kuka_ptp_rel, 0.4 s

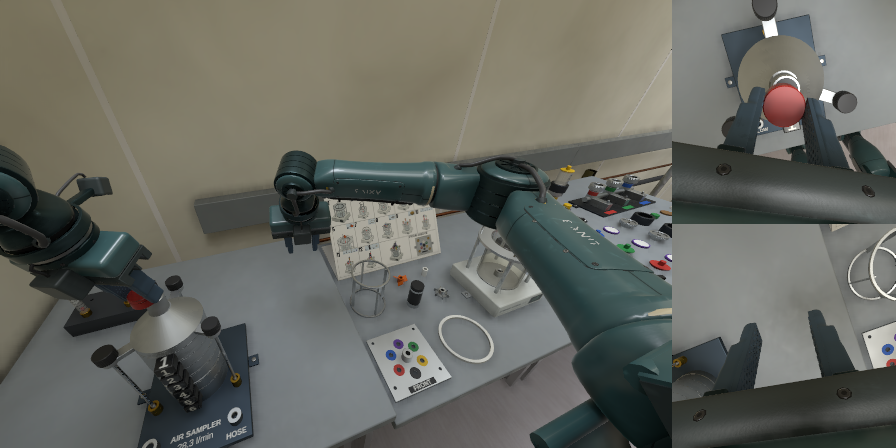R joints 92 29 -89 94 -108 86 75, 546 -106 222, 34 -5 -94, -16 -99 0, 42. L joints 130 45 -121 117 -76 64 40, 442 158 287, 25 -13 -96, -42 -91 1, 34. Torso joints 487. Base. Camera 113 -30 574, 78 -28 -56, -34 -94 0

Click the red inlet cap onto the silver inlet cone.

L: PTP_REL {A1 -1.59, A2 -1.20, A3 -0.27, A4 -0.95, A5 -1.40, A6 -1.45, A7 0.61}
L: GRIP(22.4)
